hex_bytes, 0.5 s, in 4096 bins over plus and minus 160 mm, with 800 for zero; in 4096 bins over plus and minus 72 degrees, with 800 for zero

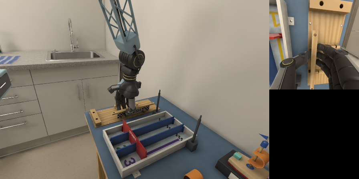R -21 387 585, -6 99 11, -48 -13 87, 13, tips 0 -21 177, 30 16 179, 0 16 179, -30 15 179. Camera 1217, 3 42 91, 100 -6 0

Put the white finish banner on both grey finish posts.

7F98824008057F37FEFFF80092477580076F7C08007667C48007857BB
